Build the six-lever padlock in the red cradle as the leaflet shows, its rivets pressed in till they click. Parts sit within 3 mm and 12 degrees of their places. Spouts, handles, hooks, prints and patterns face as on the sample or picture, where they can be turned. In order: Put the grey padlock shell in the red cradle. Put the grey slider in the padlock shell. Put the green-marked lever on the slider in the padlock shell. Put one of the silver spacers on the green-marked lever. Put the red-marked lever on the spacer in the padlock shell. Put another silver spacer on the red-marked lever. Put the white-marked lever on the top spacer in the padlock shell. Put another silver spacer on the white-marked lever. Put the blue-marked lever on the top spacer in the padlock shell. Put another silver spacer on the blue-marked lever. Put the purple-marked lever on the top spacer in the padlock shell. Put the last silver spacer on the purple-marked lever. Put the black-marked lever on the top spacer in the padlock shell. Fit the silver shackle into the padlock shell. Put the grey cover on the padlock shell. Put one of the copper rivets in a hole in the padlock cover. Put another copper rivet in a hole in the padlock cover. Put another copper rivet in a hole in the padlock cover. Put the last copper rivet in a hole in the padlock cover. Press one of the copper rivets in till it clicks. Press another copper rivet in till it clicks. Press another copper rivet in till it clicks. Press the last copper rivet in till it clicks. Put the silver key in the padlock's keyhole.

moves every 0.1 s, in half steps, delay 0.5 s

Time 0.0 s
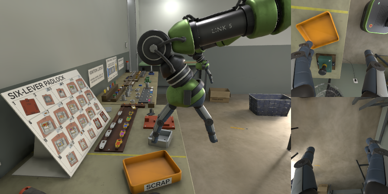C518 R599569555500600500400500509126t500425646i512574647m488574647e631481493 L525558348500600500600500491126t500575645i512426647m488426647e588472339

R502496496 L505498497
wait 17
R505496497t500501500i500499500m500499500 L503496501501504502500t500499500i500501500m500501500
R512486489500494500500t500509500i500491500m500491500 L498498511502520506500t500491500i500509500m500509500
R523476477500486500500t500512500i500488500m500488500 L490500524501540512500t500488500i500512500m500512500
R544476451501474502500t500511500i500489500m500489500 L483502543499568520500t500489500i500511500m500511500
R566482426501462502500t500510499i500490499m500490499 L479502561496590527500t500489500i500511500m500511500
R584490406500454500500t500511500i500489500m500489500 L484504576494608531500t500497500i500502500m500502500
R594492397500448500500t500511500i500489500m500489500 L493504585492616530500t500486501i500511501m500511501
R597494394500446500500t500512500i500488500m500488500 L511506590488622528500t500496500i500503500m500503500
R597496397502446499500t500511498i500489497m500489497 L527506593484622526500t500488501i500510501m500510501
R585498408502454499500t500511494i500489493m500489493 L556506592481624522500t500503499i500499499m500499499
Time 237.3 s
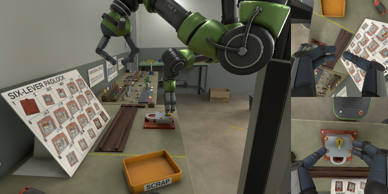C518 R525572437497600499506499400060t500461637i512538639m488538639e601503463 L480516387500600500403500474015t500517629i512485631m488485631e558505349

R502432499
R502438499
R502458499
hold
hold
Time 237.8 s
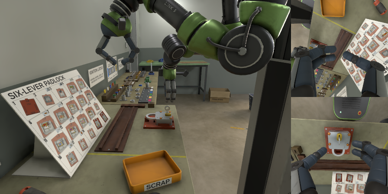C518 R525560437497600499506499400060t500461637i512538639m488538639e603502464 L480516387500600500403500474015t500517629i512485631m488485631e558505349

hold
hold
hold
hold
hold
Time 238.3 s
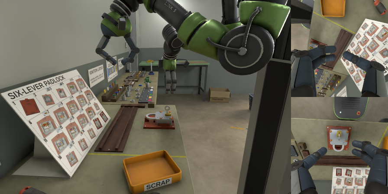C518 R525551437497600499506499400060t500461637i512538639m488538639e602503463 L480516387500600500403500474015t500517629i512485631m488485631e558505349

hold
hold
hold
hold
hold
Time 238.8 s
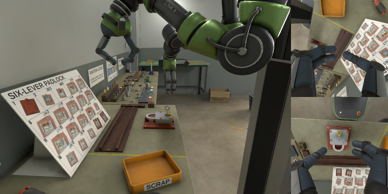C518 R525551437497600499506499400060t500461637i512538639m488538639e602503463 L480516387500600500403500474015t500517629i512485631m488485631e558505349

hold
hold
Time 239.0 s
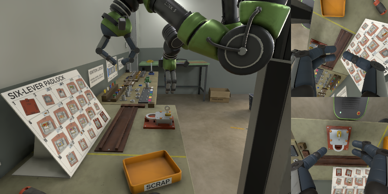C518 R525551437497600499506499400060t500461637i512538639m488538639e602503463 L480516387500600500403500474015t500517629i512485631m488485631e558505349

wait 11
R502498499
done
